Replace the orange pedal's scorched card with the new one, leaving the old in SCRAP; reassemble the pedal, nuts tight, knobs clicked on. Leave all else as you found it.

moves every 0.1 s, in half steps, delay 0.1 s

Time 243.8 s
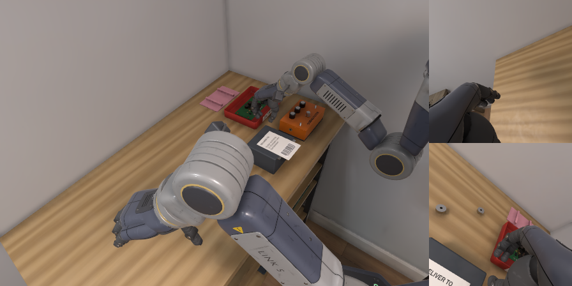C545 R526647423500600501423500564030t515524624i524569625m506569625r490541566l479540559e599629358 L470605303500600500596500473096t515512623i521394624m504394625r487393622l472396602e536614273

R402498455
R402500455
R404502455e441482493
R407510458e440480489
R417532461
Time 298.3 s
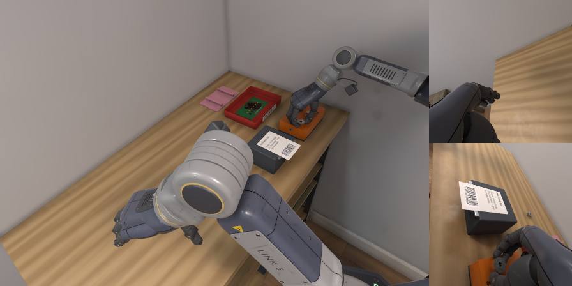C545 R561657425501600499400501492020t515531624i524566625m506566625r490540566l479539559e645615384 L470605303500600500596500473096t515512623i521394624m504394625r487393622l472396602e536614273

R502500498502608500500t502516494m499491496r500500497
R502498500502606498500t502514495i499493498m499490496r500500497l501501497
R502498502500602498500t502515495i499492498m499488496
R502498502500602498500r500500497l500500498
R504498502500604498500i499493498m500490497r500501497l500500498
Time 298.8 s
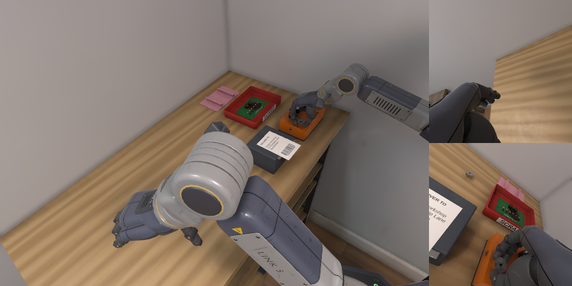C545 R560657424500600499439501579016t515533623i524563625m506565625r490540561l479540555e637624358 L469605303500600500596500473096t515512623i521394624m504394625r487393622l472396602e536614273

R504498502502606500500t501510497i499495498m500492497l500500498
R504498502502608498500t500512496i499494498m500491497r500501497l500501498
R504496500502578498500t501515495m499490496r500501498
R504496500502534500500t501512497i499496499m499492497l500501499
Rr500501499l500501499
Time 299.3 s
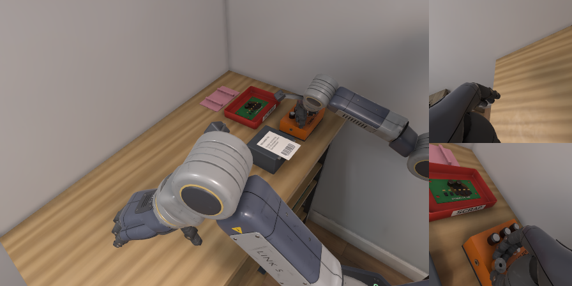C545 R560657424500600500518500598016t515533623i524563625m506565625r490541557l478541552e619629356 L469605303500600500596500473096t515512623i521394624m504394625r487393622l472396602e536614273

Rt502515495i499495498m500491496r500501499
Rt502517494i499493498m500490496
Ri499494498r499501499
R502496500500506500500t501518494i499493498m500489496
R502498500500520500500t501517494
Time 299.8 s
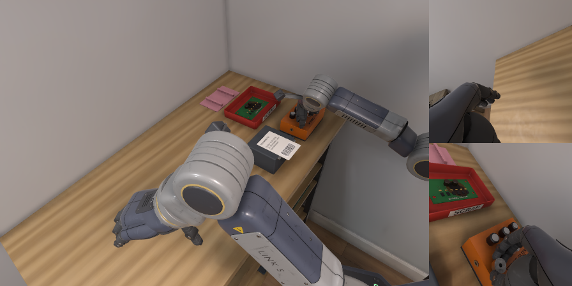C545 R561657424500600500519500598016t515533624i524562625m506565625r490543556l478542551e619629356 L470605303500600500596500473096t515512623i521394624m504394625r487393622l472396602e536614273

R504498500500530500500
R504496498500532500500t502514496i499495499m499490496
R502498498500534500500t501510497i499497499m499492497
R502498498500534500500t501511497i499496499m499491497
R502496498500526500500t501509497i499497499m500492497
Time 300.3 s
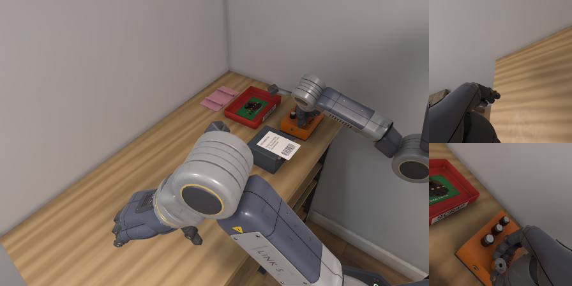C545 R561657424500600500546500589016t514532624i524562625m506565625r489543556l478542551e610630356 L470605303500600500596500473096t515512623i521394624m504394625r487393622l472396602e536614273

R502498498500514500500
R502498498t502510497
hold
Rt503514496i499495499m499490496
Rt503517495i499494498m499489495
hold
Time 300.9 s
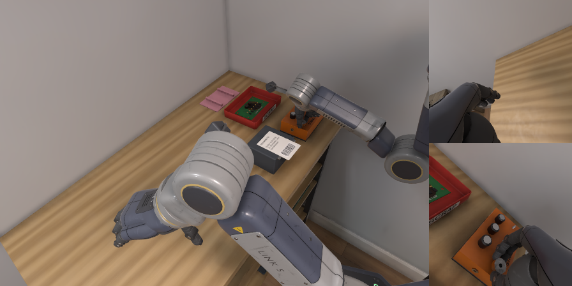C545 R561657424500600500554500584017t514532624i524562625m507565625r489543556l478542551e606630356 L470605303500600500596500473096t515512623i521394624m504394625r487393622l472396602e536614273

R502496498
Rt503515495i499495499
Rm499490496
Rt503514496i499496499
Rt503513496
Rt502510497i499497499m500493497
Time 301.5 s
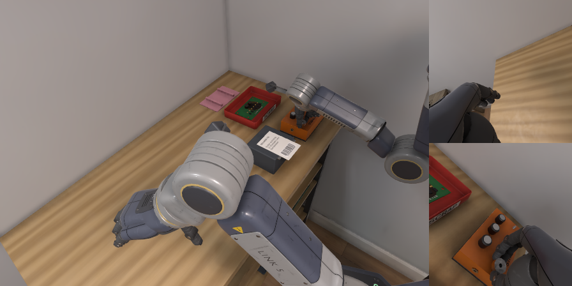C545 R561657424500600500554500584016t515532624i524562625m506565625r489543556l478542551e606630356 L470605303500600500596500473096t515512623i521394624m504394625r487393622l472396602e536614273

R504494498500494500500t501504499i500499500m500497499
R504492498500484500500t500499500i500501500m500501500
R504492498500456500500t500498500i500502500m500502500
R504496498500424500500t499497500i500503500m500503500
R506498497500410500500m500503500e599486503
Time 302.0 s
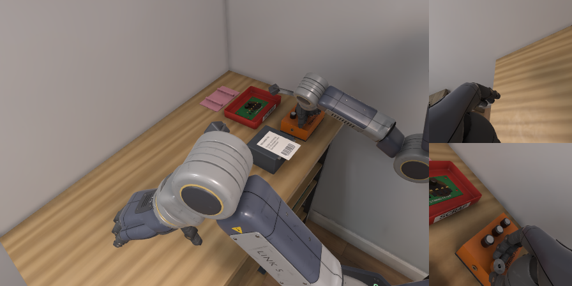C545 R561656424500600500532500595021t515530624i524564625m506566625r489543556l478542551e612630356 L469605303500600500596500473096t515512623i521394624m504394625r487393622l472396602e536614273

R504500500500406500500m500501500
R502500500500404502500t500499500r500500501
R502500500498406502500t500499500i500501500m500499500r500499502l500499501e565478503
R502498500500406502500t500498500r500498506l501498505
R502498500500410502500r500499504l500499504
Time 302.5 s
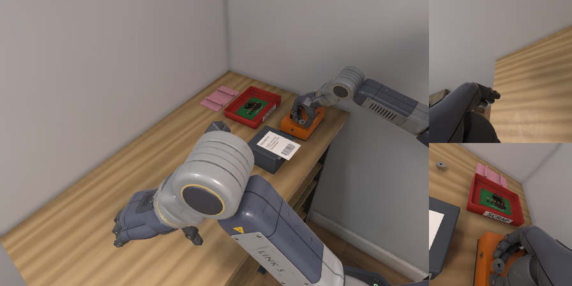C545 R562656424501600499447501585024t514528624i524567625m506566625r490542557l478541552e634625356 L470605303500600500596500473096t515512623i521394624m504394625r487393622l472396602e536614273

R500498502500440502500
Rm500502500r500500502l500500502
R502498498500496502500
Rr500500502
Rr500500502l501500501
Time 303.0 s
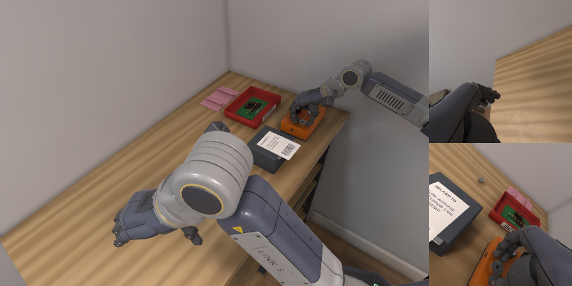C545 R561655424500600500420500560026t514526624i524567626m506568625r490541562l478540557e638623359 L469605303500600500596500473096t515512623i521394624m504394625r487393622l472396602e536614273

R502500498r500500502l501500502
Rm500499500
Rt501505500i500495500m500495500r500499502l501499502
R504500498500502500500
R504502498500504500500t501502500i500498500m500498500
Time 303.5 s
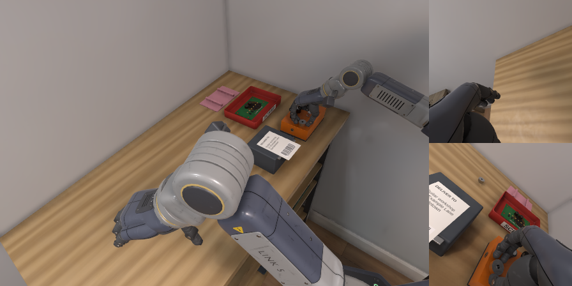C545 R562656424500600500420500561022t515528624i524564626m506565625r490540565l479539559e638623359 L470605303500600500596500473096t515512623i521394624m504394625r487393622l472396602e536614273

R502504498500510500500t501504499i499499499m500499499
R502504498500516500500t501511497i499495498m500495498r500500497l500500498
R502500500500522500500t501518494i499491497m500492496
R502500500500526500500r500500497l501500497
R502500500500528500500t502517495i499491498m499491497r500500497l501501497
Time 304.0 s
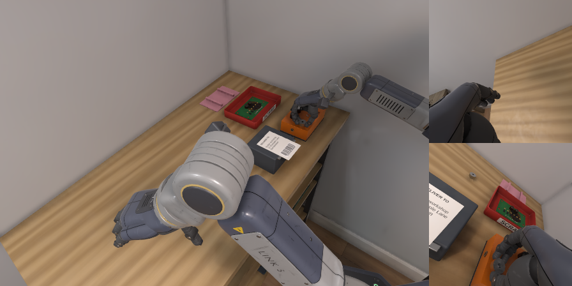C545 R562656424500600499430500571017t514532624i524562625m507564624r490540563l479539558e638623357 L470605303500600500596500473096t515512623i521394624m504394625r487393622l472396602e536614273

R502498500500528500500
R502498500500528498500r500500497l500500498
R502500500500524498500t504517494r500501497l500500498
Rt504515495i498493497m500493497l500500498
Rt504513496i498494498m500494498r500501497l500501498
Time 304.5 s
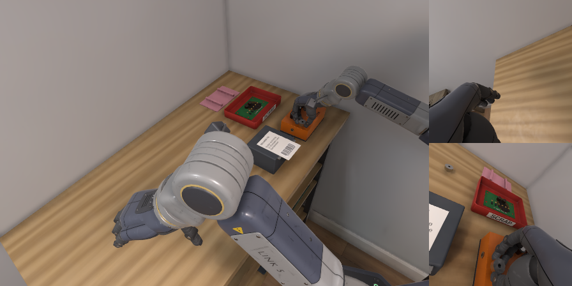C545 R562656424500600500449501586015t513532624i525561625m506563624r490541559l479540554e636624355 L470605303500600500596500473096t515512623i521394624m504394625r487393622l472396602e536614273

Rt504512497i498495498m500495498
Ri498494498r500501498l500501499
R502500500500508500500t504513496m500494498l500501499
R502500500500520500500
R502500500500530500500r500502499l500501499
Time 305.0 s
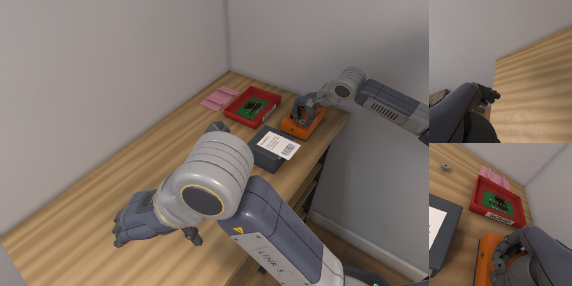C545 R562656424500600499452501588016t514531624i524562625m506563625r490542556l478541551e635624355 L470605303500600500596500473096t515512623i521394624m504394625r487393622l472396602e536614273

R502500500500534500500
R502500500500534500500
R502500500500534500500t505514496i498493498
R502500500502528500500
hold
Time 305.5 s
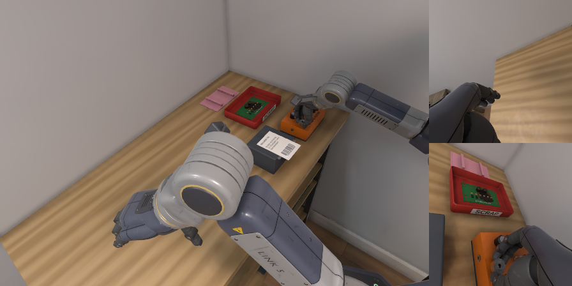C545 R561656424500600500481500598016t513531624i524562625m506563625r490543555l478542551e630626355 L469605303500600500596500473096t515512623i521394624m504394625r487393622l472396602e536614273

R504498500500504500500
hold
hold
R504500500500514500500
R504500500500528500500
R502500500500534500500t506513497
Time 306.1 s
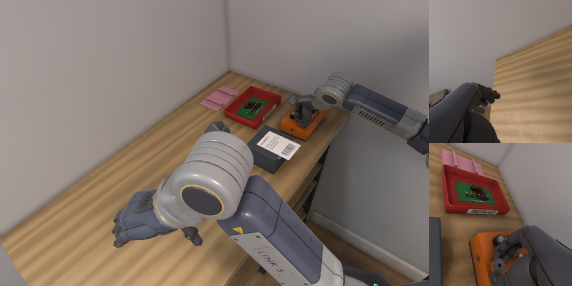C545 R561656424500600500489500599016t513532624i524562625m506563625r490543555l478542551e628627355 L470605303500600500596500473096t515512623i521394624m504394625r487393622l472396602e536614273

R502500500500536498500
R504500500498536498500
R504500498498532500500t508512496i499494498m500495498
R500500498500518500500t508510497i499495498m500497499
Rt508508498m500498499
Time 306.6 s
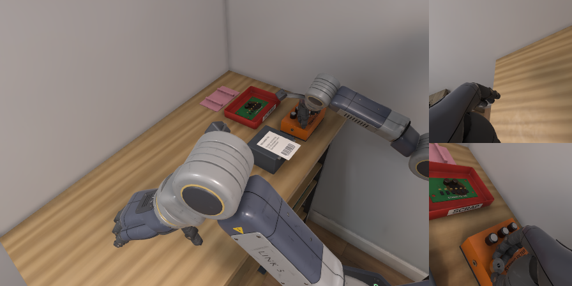C545 R562656424500600499520500598016t512532624i524563625m506562625r490543555l478542551e619629355 L470605303500600500596500473096t515512623i521394624m504394625r487393622l472396602e536614273

R500498498500502500500t508510497i498494498
Rt508513496i498492498m500495498
Rt508515495i498490497m500493497
Rt506512497i499492498m500495498
R500500500t502504499i500497499m500498499
R500498500t500499500i500501500m500501500
R500492498t501498500i500503500m500503500
R500484498t501497500i500504500m500504500
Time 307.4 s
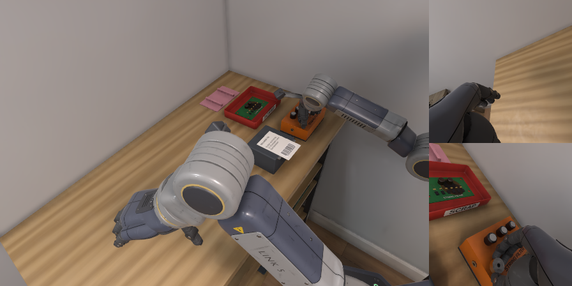C545 R562656424500600500523500597018t512531624i524564625m506563625r490543555l478542551e618629356 L470605303500600500596500473096t515512623i521394624m504394625r487393622l472396602e536614273

R502474500t501496500i500504500m500504500
R500466500500498500500t501495500m500504500r500498504l501498504
R474462503500488500500t502496500i500502500l500499503
R446464506500478500500r500498507l501498505
R423478509500474500500m500500501r500499504l500499503
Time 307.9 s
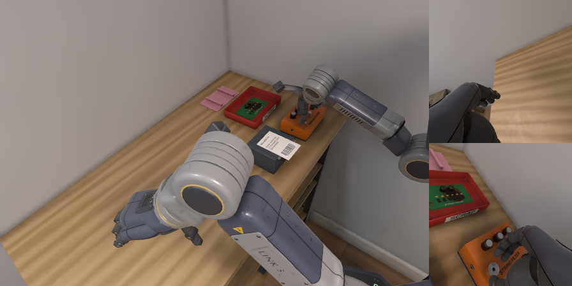C545 R561650424500600500521500598029t513525624i524569625m506569625r490542558l478541553e612629356 L470605303500600500596500473096t515512623i521394624m504394625r487393622l472396602e536614273

R411494510500472500500t501500501r500500504l500500503
R405502511502468502500r500500502l500500503
R405504511502466502500r500500502l501500502
R407504511500466502500r500500502e434488504
R407506511500466502500l501500501
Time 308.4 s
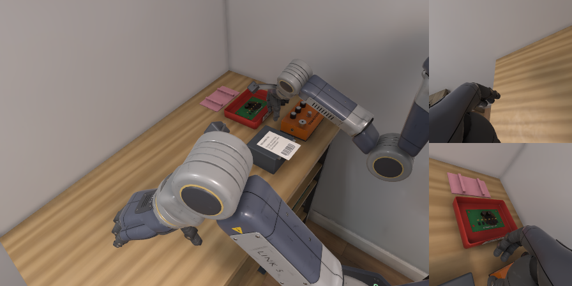C545 R535647428501600500491500600031t515524625i524569625m506570626r490541564l478540558e594628357 L469605303500600500596500473096t515512623i521394624m504394625r487393622l472396602e536614273

R404506509500464502500r500499501
R405506511500462502500
R405506511502462502500
R407506513502464502500
R407510511500464502500
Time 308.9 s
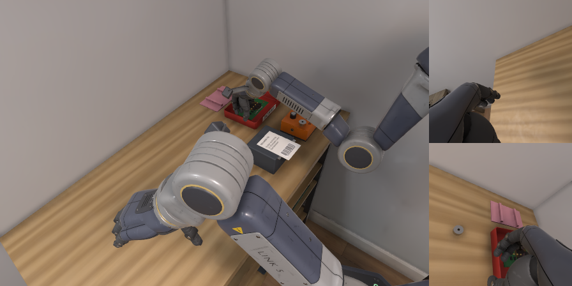C545 R508649431500600500458500591030t515524625i524569625m506570626r490540566l479539559e577623361 L469605303500600500596500473096t515512623i521394624m504394625r487393622l472396602e536614273

R407514511500466502500
R415528510500468502500
R428542508500470502500
R456548505500472502500
R482542500500476502500
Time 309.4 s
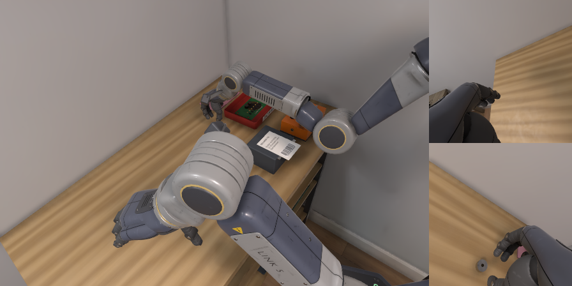C545 R484655435500600500432500573030t515524625i524569625m506570626r490540566l479539559e564614369 L469605303500600500596500473096t515512623i521394624m504394625r487393622l472396602e536614273

R498526498500486502500
hold
hold
hold
R508518499
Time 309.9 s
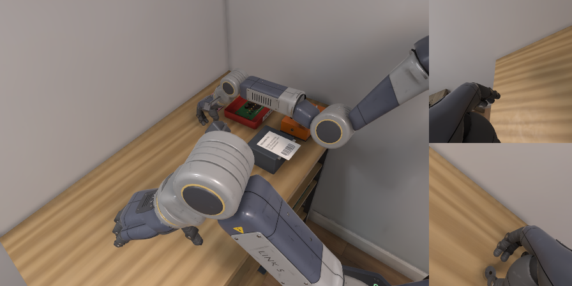C545 R481661435500600500424500564030t515524625i524569625m506570626r490540566l479539559e564614371 L470605303500600500596500473096t515512623i521394624m504394625r487393622l472396602e536614273

R514536500
R514536498
R506522499
R502516498
R502510498
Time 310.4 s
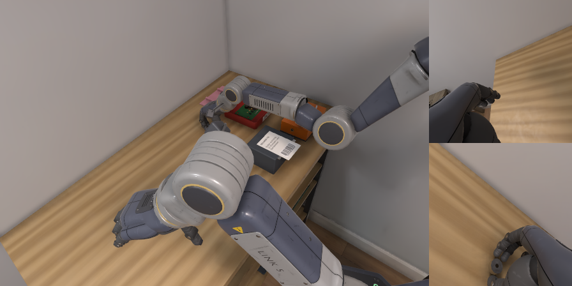C545 R483668435500600500424500565030t515524625i524569625m506570626r490540566l479539559e565615371 L470605303500600500596500473096t515512623i521394624m504394625r487393622l472396602e536614273

R502504498
hold
hold
Rt500505500i500496500m500495500
Rt500506500i500495500m500494500
Rt500506500i500495500m500494500
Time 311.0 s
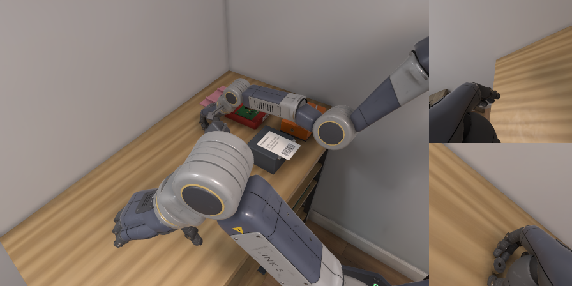C545 R483670435500600500424500565028t515525625i524568625m506568626r490540566l479539559e566615372 L470605303500600500596500473096t515512623i521394624m504394625r487393622l472396602e536614273

Rt500505500i500495500m500494500
Rt500501499i500495500m500499499
Ri500495500
Rt500507498i499499499m500496498
Rt501512498i499498499m500494499r500501498l500500498
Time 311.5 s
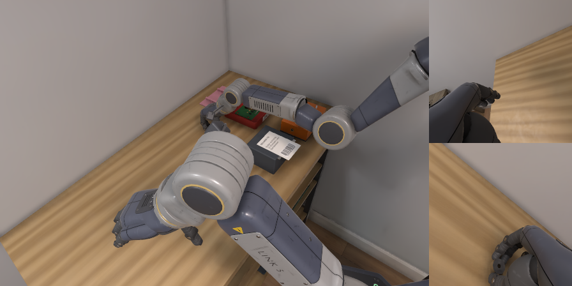C545 R483670435500600500424500565019t515529625i524562626m506564626r490540566l479539559e566615372 L470605303500600500596500473096t515512623i521394624m504394625r487393622l472396602e536614273

R502492500t501512498m500494499r500500497
R502484500i499496499m500494498r500500497l500500497
R502476498m500493497r500500497
R504466498r500500497l501500498
R516446500r500500497l501501498
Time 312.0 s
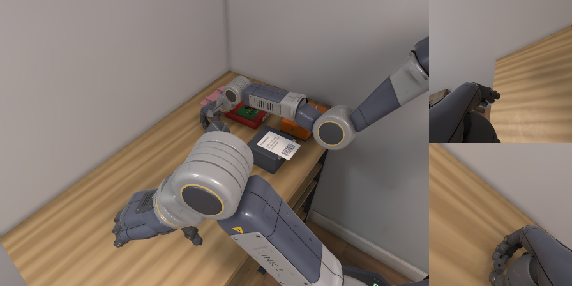C545 R483667435500600500424500565017t515531625i524562626m506563626r491540562l479540556e565615371 L470605303500600500596500473096t515512623i521394624m504394625r487393622l472396602e536614273

R532430502500498500500r500500497l500501498
R559436505t501511497l500500498
R584452508500498500500t501513496i499495498m499492497r499501497l500500498
R598474513500496498500l500501498e541526487
R602486514500496498500
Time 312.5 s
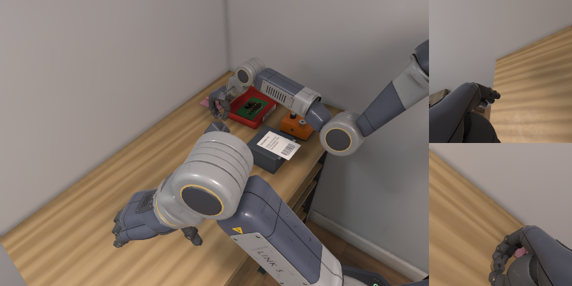C545 R494652436499600500423499564017t515531625i524562625m506563626r490540558l479540553e571619369 L470605303500600500596500473096t515512623i521394624m504394625r487393622l472396602e536614273

R604492512500494500500r500501499l500501499
R604494512500494500500
R604494512500492498500
R604492512498492498500r500502499
R604492512498492500500
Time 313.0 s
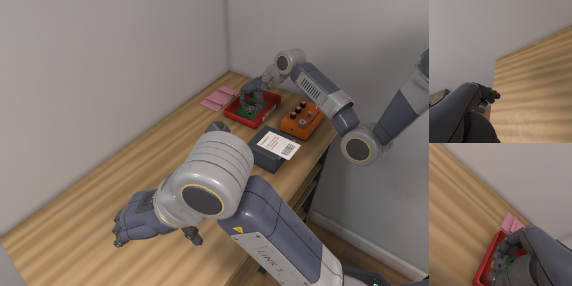C545 R523650440500600501419499559017t516531625i523562625m506563626r490541557l478542551e585626366 L470605303500600500596500473096t515512623i521394624m504394625r487393622l472396602e536614273

R602492512500492500500
R602494510500492500500
R602494510500494498500
R602492512500494498500
R602492512500494500500
